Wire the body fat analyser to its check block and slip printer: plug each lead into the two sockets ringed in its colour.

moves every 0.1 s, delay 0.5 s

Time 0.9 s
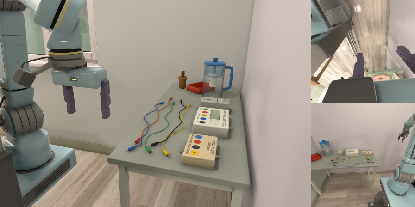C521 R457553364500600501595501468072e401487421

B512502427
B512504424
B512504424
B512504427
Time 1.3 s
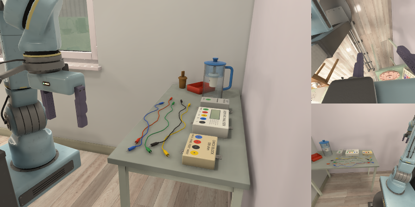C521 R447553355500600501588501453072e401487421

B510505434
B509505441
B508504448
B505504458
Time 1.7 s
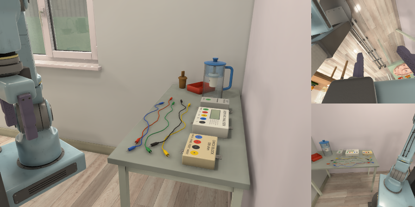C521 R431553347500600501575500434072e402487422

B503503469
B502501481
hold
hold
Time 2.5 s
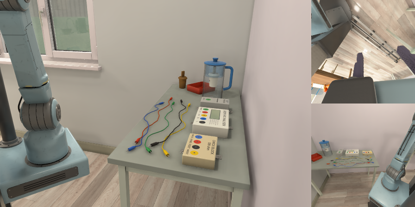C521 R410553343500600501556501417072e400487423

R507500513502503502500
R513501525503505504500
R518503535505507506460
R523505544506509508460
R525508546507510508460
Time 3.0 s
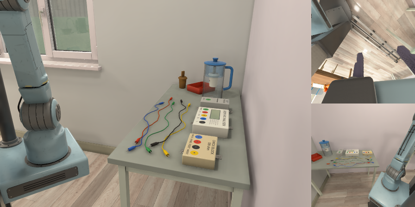C521 R411553343500600501556501417072e400487423

R525510547507510508460
R525512548507510509500
R526512548507510509500
R526512548508511508500
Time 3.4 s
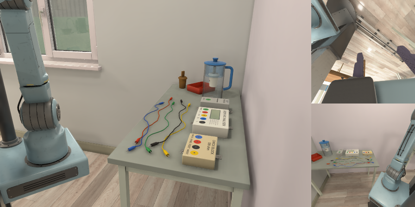C521 R417554356493599507548510413070e401486431

R526513549508511508500
R526512548507510508500
R527512548507510508500
R527512548508510508500
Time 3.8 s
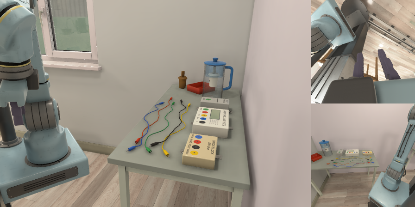C521 R428558377481596519532524408026e401485437

R527512548508510508500
R526512548507511508500
R527512548507511508500
R527511547508510508500
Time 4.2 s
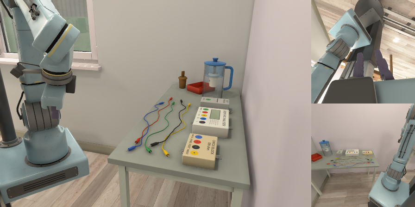C521 R439563399473591532513537408026e403485438

R527511548508510508500
R528512549507511508500e521505487
R528512548507511508500
R528511547508511507500
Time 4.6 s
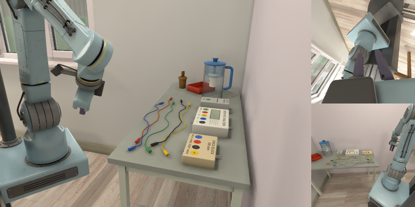C521 R450569421467582546493547412026e409486436

R529511549507511507500
R529511548506511507500
R529512547506512507500
R530512548505513507500
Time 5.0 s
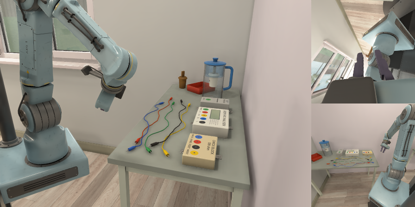C521 R463574445465571561470554421026e418488431

R529512547504513507500
R530512548503513507500
R530512546503513507500
R530512546503513506500
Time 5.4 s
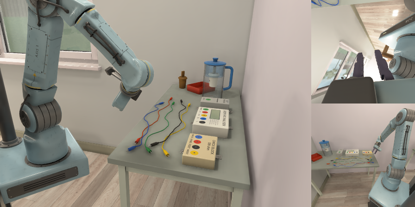C521 R473579464467562571454556431026e432492429

R531512546503513506500
R530512547503513507500
R530512547502513507500e528518516
R531512547502513507500
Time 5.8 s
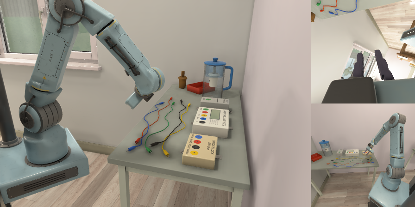C521 R485584486474554580436552444026e445498432

R531512546501513507500
R531513545500513506500
R531513546499514506500
R531513546499514507500
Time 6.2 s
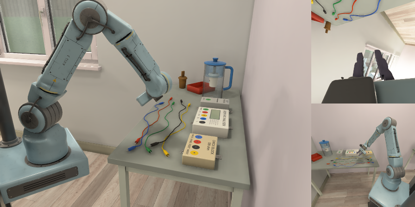C521 R497589507483549586421545459026e457505440

R531513547499514507500
R531513545499514507500
R531513546498514507500
R531512545498514506500
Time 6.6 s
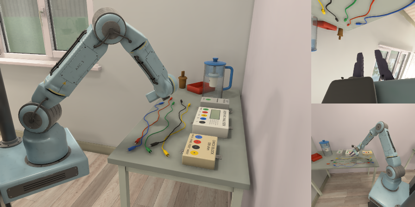C521 R509595527494547588410535475026e467513451

R530512543499514506500
R528513540499513506500
R526514537499511506500
R523513532499510504500
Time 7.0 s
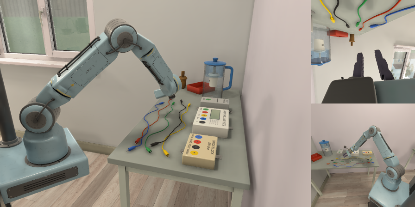C521 R521601548505549587403523493026e472522467

R521513528499509504500
R519514526499509504500
R519514525499508503500
R519514524499508503500
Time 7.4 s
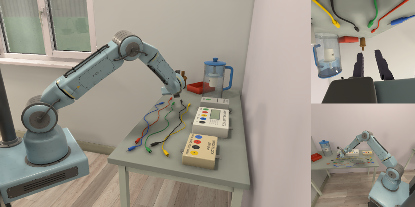C521 R532607568516552584401513511026e474533483

R518513523499508503500
R516511520499507503500
R512507514499505502500
R508505508
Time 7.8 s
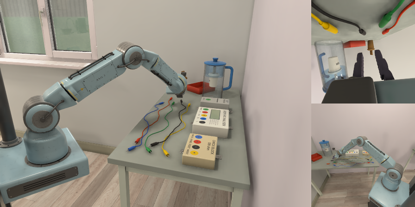C521 R540613581522555581403505523026e474545496

hold
R502500500500501499500
hold
hold
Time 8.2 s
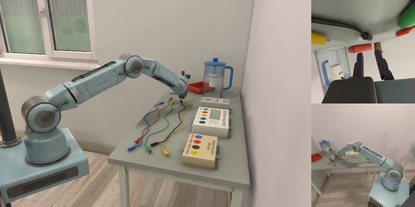C521 R546618590527557577406500533026e472557506

hold
R499500497499498501495
R498499493497496501500
R497496487495493501500
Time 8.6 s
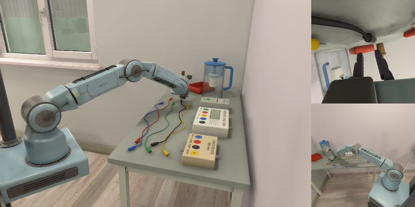C521 R548619592529557577406500535026e472559507

R494494482493490502500
R493494479492488502500
R493495479492488502500
R495496484493491502500
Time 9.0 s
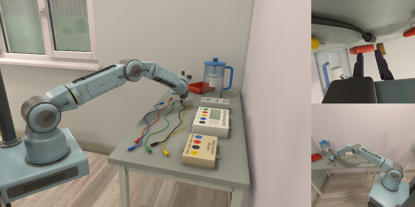C521 R547619591527559577406500533021e472558507

R497497491496495501500
R498499496498498500500
R499500499499499500500
hold
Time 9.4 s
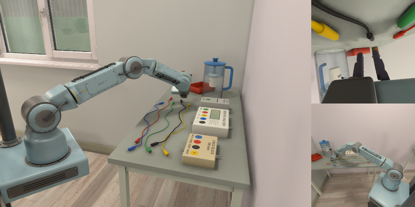C521 R545617583514567573402500518021e473554504

hold
hold
R499505504
R498511508
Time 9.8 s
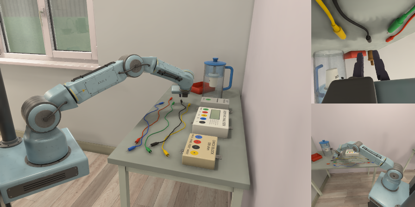C521 R544615579508571570401500511021e473553503

R496517512
R496520513
R497521511
R498517507
